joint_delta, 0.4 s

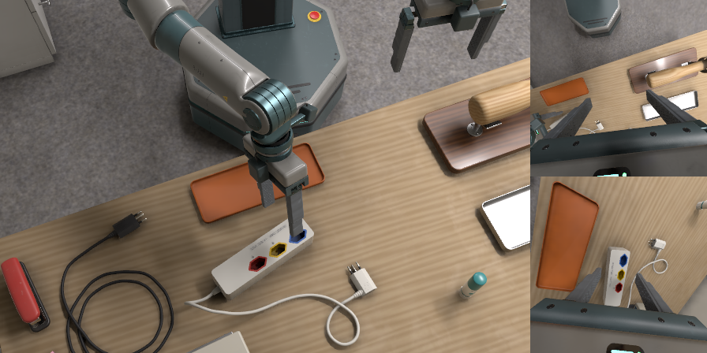R joints 89 14 -86 48 78 -75 102, 880 -140 913, 33 4 -94, 87 39 31, 80. L joints 114 20 -103 62 112 -97 41, 726 159 1114, 0 0 -100, 0 100 0, 128. Torso joints 642. Camera 1322 -264 2015, -43 9 -90, 20 98 0

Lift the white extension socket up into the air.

R451457495401491560451500 L499501500502500501501500 T502
